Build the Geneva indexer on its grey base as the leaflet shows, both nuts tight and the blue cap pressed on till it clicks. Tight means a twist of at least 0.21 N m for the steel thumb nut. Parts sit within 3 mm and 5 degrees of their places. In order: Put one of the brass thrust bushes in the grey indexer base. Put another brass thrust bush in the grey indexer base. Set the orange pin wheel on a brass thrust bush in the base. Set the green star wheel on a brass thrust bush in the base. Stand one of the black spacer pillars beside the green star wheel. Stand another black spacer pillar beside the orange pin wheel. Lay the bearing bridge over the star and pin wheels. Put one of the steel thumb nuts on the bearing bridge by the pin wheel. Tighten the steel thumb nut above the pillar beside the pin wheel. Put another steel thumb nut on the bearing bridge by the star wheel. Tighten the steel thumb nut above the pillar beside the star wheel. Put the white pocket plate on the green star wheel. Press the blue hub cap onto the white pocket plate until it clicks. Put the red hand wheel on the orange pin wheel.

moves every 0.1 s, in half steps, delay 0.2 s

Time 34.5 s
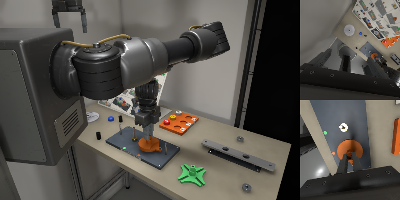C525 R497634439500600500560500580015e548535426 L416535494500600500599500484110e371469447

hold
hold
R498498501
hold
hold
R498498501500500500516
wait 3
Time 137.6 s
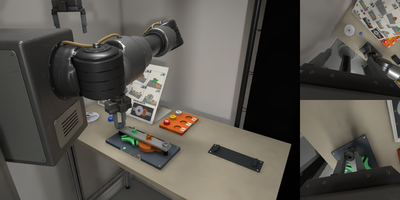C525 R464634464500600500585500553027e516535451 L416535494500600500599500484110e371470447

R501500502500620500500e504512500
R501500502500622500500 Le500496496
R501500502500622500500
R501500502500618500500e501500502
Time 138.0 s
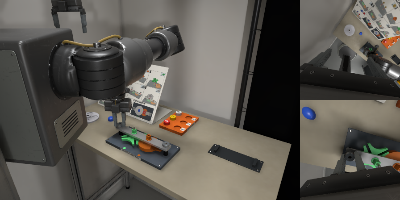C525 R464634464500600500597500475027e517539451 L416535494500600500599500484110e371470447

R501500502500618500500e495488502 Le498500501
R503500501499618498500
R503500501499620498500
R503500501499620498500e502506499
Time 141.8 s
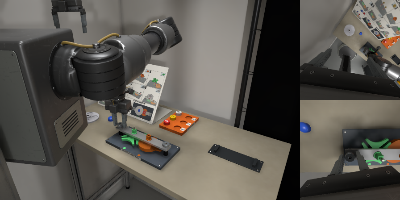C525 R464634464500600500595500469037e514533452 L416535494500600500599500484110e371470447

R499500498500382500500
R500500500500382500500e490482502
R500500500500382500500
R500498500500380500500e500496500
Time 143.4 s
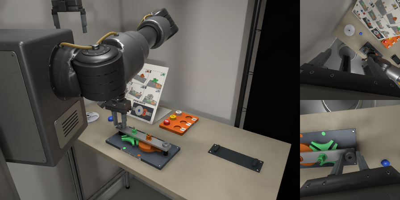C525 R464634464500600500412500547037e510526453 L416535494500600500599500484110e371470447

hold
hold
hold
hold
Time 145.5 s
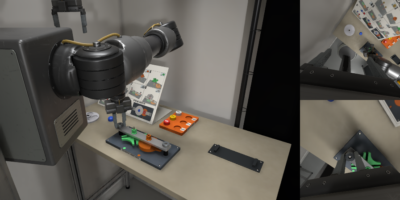C525 R464635464500600500597500524027e515536451 L416535494500600500599500484110e371470447

R501500502502620499500e505512498
R501500502502620499500
R501500502500620500500
R501500502500620500500e501496502
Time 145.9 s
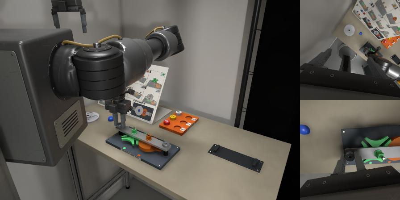C525 R464635464500600500584500445027e517539451 L416535494500600500599500484110e371470447

R503500501500620500500e499488503
R503500501500620500500
R503500501500618500500
R503500501499618498500e500502500
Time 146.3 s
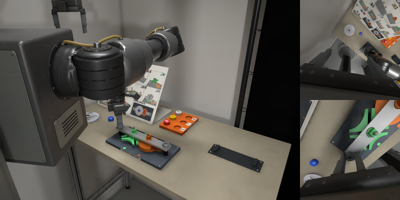C525 R464635464500600500518500402027e517539451 L416535494500600500599500484110e371470447

R503500501499618498500e494488505
R502500499500620500500
R502500499500620500500e504500498
R502500499500620500500
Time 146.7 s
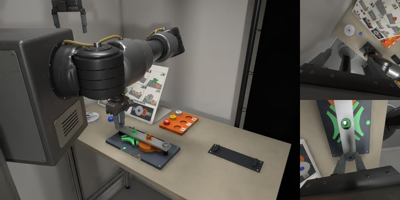C525 R464635464500600500441500419027e517540451 L416535494500600500599500484110e371470447

R502500499500596500500
R502500499500552500500
hold
R502500499500502500500
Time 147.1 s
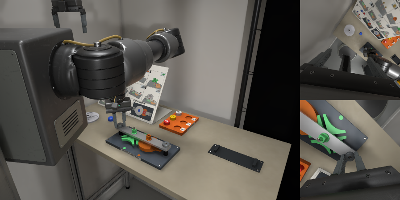C525 R464635464500600500402500482027e517541450 L416535494500600500599500484110e371470447

hold
hold
R502500499500500500510
hold
hold
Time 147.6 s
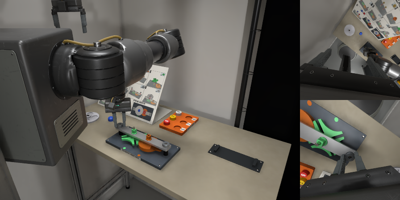C525 R464635464500600500400500490027e518542450 L416535494500600500599500484110e371470447

hold
R497500499500492500500
R497500499500454500500
R499500498500412500500
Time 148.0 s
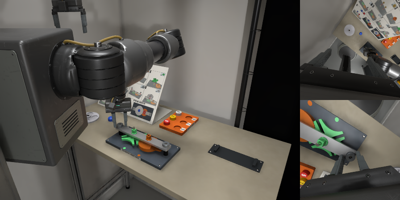C525 R464635464500600500400500490037e518542450 L416535494500600500599500484110e371470447

R500498500500386500500e492480502
R500500500500382500500
R498498501500382500500
R500500500500380500500
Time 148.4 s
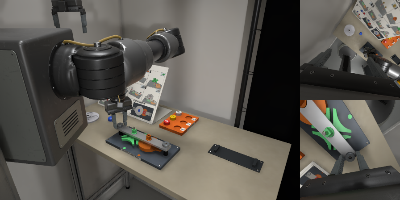C525 R464635464500600500417500445037e517540451 L416535494500600500599500484110e371470447

R500500500500378500500e493484503
R500500500500380500500
R500498500500382500500
R499500498500382500500e493480503
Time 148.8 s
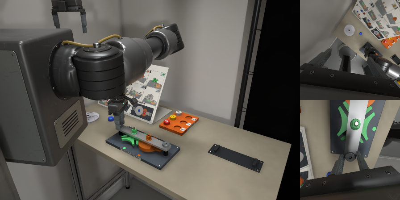C525 R464635464500600500483500401037e516537451 L416535494500600500599500484110e371470447

R500500500500380500500
R500498500502380499500
R500500500500380500500
R500500500500380500500
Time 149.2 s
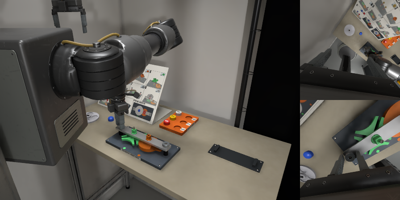C525 R464635464500600500560500420037e514533452 L416535494500600500599500484110e371470447

R500500500500382500500e488482503
R500498500500380500500
R500498500500382500500
R500498500500382500500e492482502
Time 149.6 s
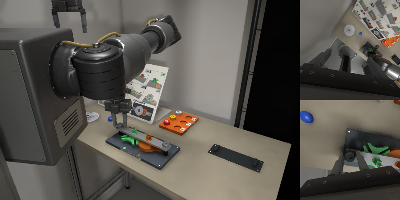C525 R464635464500600500599500488037e513531452 L416535494500600500599500484110e371470447

R499500498500382500500e500498500
R500500500500380500500
R500500500500380500500
R500500500500380500500
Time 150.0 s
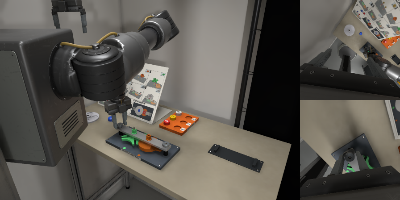C525 R464635464501600500577499564037e511528453 L416535494500600500599500484110e371470447

R499500498498382501500e508506498
R500500500498380501500
R500500500500380500500
R500500500500382500500
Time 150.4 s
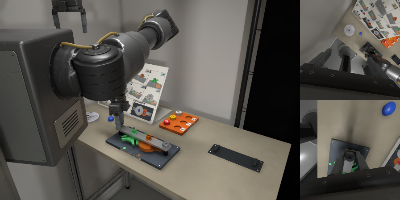C525 R464635464500600500507500600037e511528453 L416535494500600500599500484110e371470447

R500500500500380500500
R500500500500388500500
R500498500500426500500
hold
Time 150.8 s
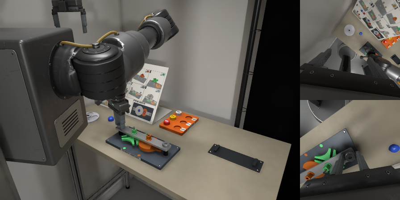C525 R464635464500600500432500573037e510527453 L416535494500600500599500484110e371470447

hold
R500500500500500500463
hold
hold
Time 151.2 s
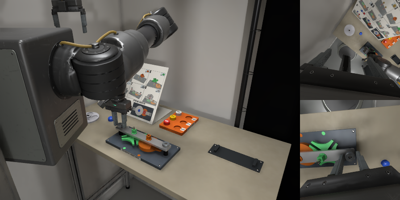C525 R464635464500600500412500547037e510525453 L416535494500600500599500484110e371470447

hold
R500500500500508500500
R500500500500544500500e502502499
R500500500500586500500
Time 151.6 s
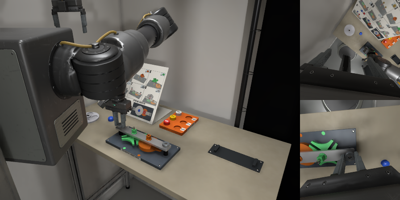C525 R464635464500600500412500547027e510525453 L416535494500600500599500484110e371470447

R500500500500610500500
R500500500500614500500
R500500500500616500500e510514498
R500500500500616500500
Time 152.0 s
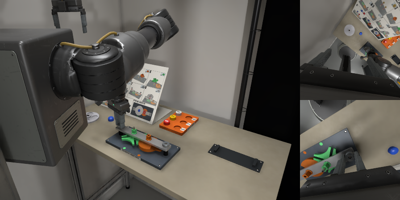C525 R464635464500600500443500582027e511527453 L416535494500600500599500484110e371470447

R500500500500616500500
R500500500500616500500
R500502500500616500500e504514498
R500502500500616500500
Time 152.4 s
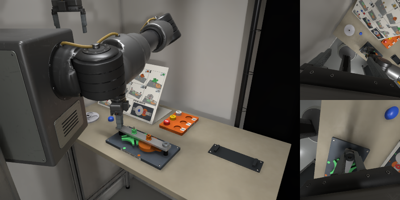C525 R464635464500600500517500598027e513530452 L416535494500600500599500484110e371470447

R500502500500618500500
R501502502500616500500
R501502502500616500500
R501502502500616500500e504514498
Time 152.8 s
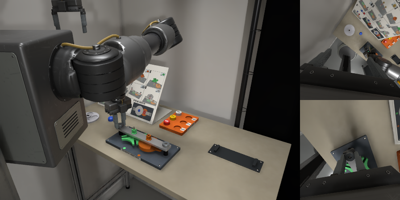C525 R464635464500600500582500557027e515533452 L416535494500600500599500484110e372470446

R501502502500616500500
R501502502500616500500
R501502502500614500500
R501502502500614500500
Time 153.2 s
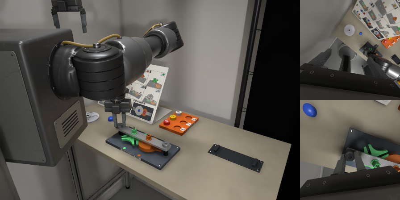C525 R464635464500600500598500481027e516536451 L416534494500600500599500484110e371470447

R501502502500616500500e504510498
R501502502500616500500
R501502502499618498500e500504500
R500502500500616500500e497494503
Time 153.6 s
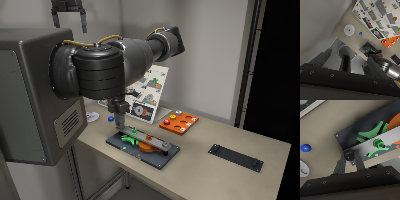C525 R464635464500600500556500417027e517540451 L416535494500600500599500484110e371470447

R500502500500618500500
R498500501500610500500
R498500501500574500500
R498500501500532500500
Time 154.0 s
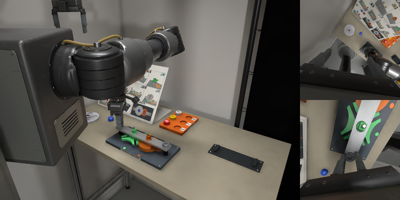C525 R464635464500600500481500402028e517540451 L416535494500600500599500484110e371470447

hold
hold
R500500500500502500517
hold
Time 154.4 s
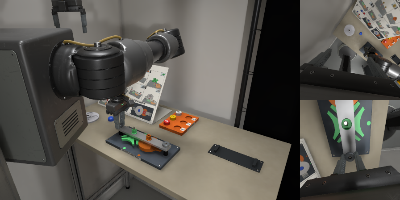C525 R464635464500600500451500413027e517541451 L416535494500600500599500484110e371470447

hold
hold
R500498500
R497484503e496480502
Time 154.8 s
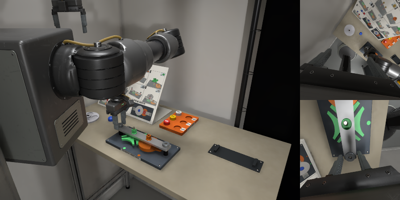C525 R464635464500600500450500413044e517541451 L416535494500600500599500484110e371470447

R491470509501496502500
R469466528502490505500
R445474547504484509508
R425488567506480513500
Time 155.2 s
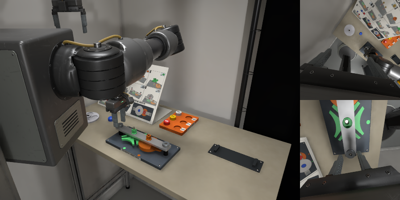C525 R463631466499600500452500412044e517538451 L416535494500600500599500484110e371470447

R412502577507478516500
R409510581507476516500
R409512579507474516500e433516526
R409512579506474517500e427516522
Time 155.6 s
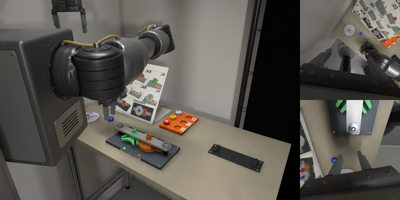C525 R448630479490599503464500407052e509538454 L416535494500600500599500484110e371470447

R409512579506476519500e426518521
R407512580505476520500
R410516578504476518500
R419520572503476516500
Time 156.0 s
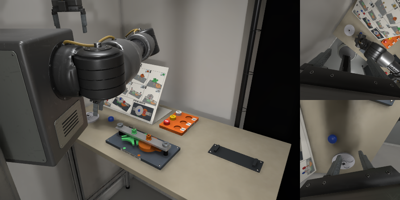C525 R430632494478597504481499402052e495541459 L416535494500600500599500484110e371470447

R429526561504480514500
R449528543502486510500
R471528524502494505500
R489518509
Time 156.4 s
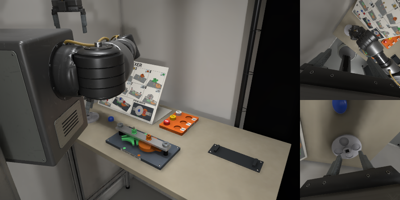C525 R415636507468595501496499400052e476547461 L416535494500600500599500484110e371470447

hold
hold
hold
hold
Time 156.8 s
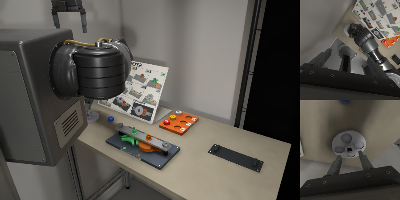C525 R413639509466594501497500400052e469550460 L416535494500600500599500484110e371470447

R500514500
R500528500
R499536498
R500532500
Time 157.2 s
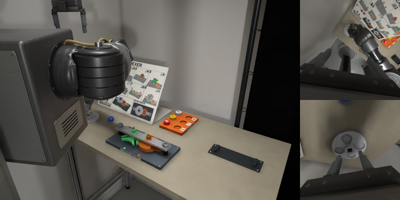C525 R413641509466594501497500400052e469551460 L416535494500600500599500484110e371470447

R502520499
R500508500
R500500500
R499500498500500500460
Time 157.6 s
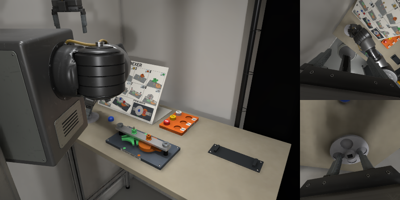C525 R413646509466594501497500400052e467555459 L416535494500600500599500484110e371470447

R499500498500500500460
R500500500500500500460
hold
R500498500500500500463
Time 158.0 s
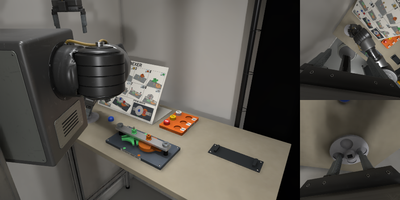C525 R413646509466594501497500400044e467555459 L416535494500600500599500484110e371470447

hold
R500496500
R502484499
R506466495500496500500
R522444481500490500500
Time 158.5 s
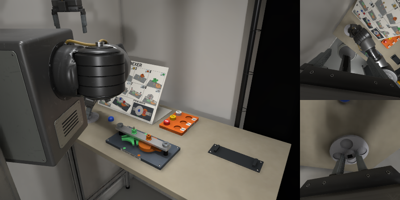C525 R413646509466594501497500400032e467555459 L416535494500600500599500484110e371470447

R539434465500484500500
R561438446501476502500e605440503
R579450431498468501500
R590464422498464501500
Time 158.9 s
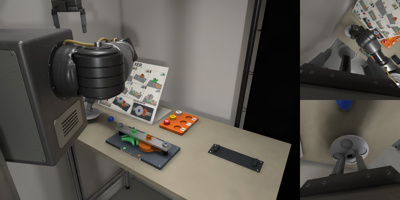C525 R416637506466594500503501400032e476548460 L416535494500600500599500484110e371470447

R591472421498464501500
R592480418498464501500
R592480418497462499500
R594480417497462499500e582462467
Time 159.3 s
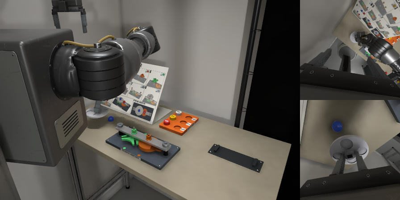C525 R432629492467594493525501403032e498539458 L416535494500600500599500484110e371470447

R595478419497462499500
R594480417498462501500
R592480418500462500500
R593482420500462500500
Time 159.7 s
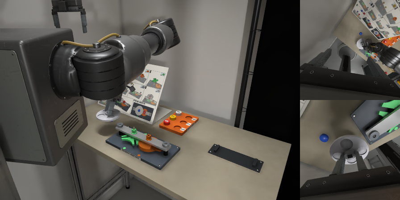C525 R451625477470594484548500412032e515532452 L416535494500600500599500484110e371470447

R591484421497464499500e563468454
R585490426497466499500e554474455
R576498435499468498500e550482460
R555510453500478500500e533496472
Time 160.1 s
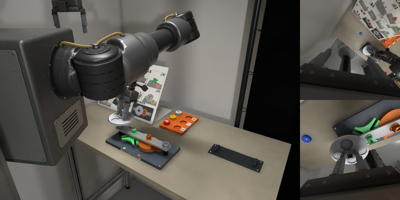C525 R468621461475594477568501427032e529527442 L416535494500600500599500484110e371470447

R533518472498488501500
R514514487497494499500
R503506497
hold
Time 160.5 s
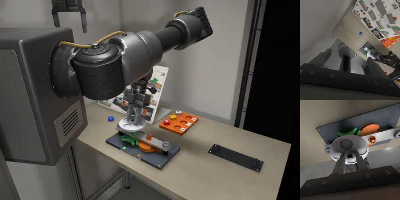C525 R480623451479594473579501439032e536525436 L416534494500600500599500484110e371470447

hold
hold
R502506499
R502514499
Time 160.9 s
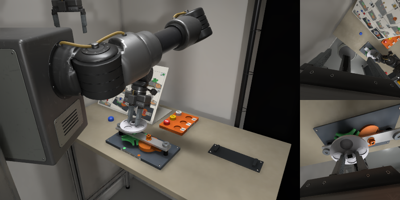C525 R480624451480594472580500440032e536525437 L416535494500600500599500484110e371470447

R500520500500502500500
R498522501
R499520498
R499516498
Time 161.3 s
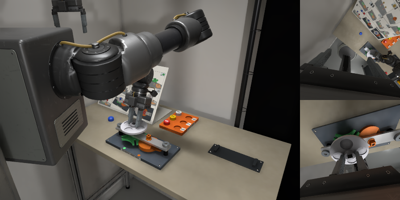C525 R481626451479594472580500439032e536527437 L416535494500600500599500484110e371470447

R500508500
hold
R500500500
hold
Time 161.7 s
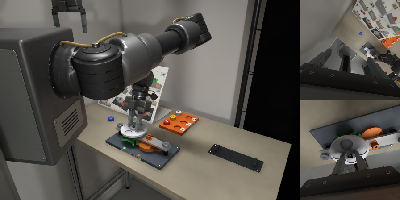C525 R481629451479594473579500439032e536529438 L416535494500600500599500484110e371470447

hold
R500510500
R500518500
R499516498
R500506500
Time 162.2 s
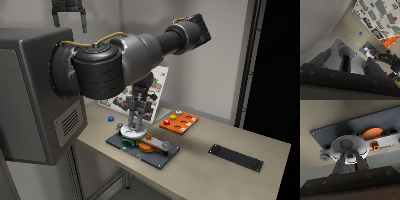C525 R481631451479594473579500439032e536530438 L416535494500600500599500484110e371470447

hold
hold
R500500500500500500516
hold
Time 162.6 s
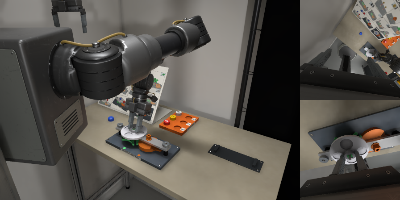C525 R481632451479594473579500439032e535531438 L416535494500600500599500484110e371470447

hold
R499500498
R498492501
R496478502
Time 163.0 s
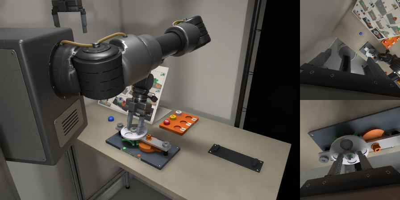C525 R481632451479594473579500439048e535531438 L416535494500600500599500484110e371470447

R488462517504504498500
R475454538506510495500
R458462563509518491504
R443484583511524491500
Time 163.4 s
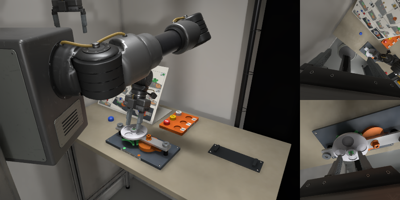C525 R479627453479594474578500438048e535529438 L416535494500600500599500484110e371470447

R435506593512526488500e425502552
R435520598513526485500e411508556
R435524598513526485500e406514554
R434526596513528485500e400520550
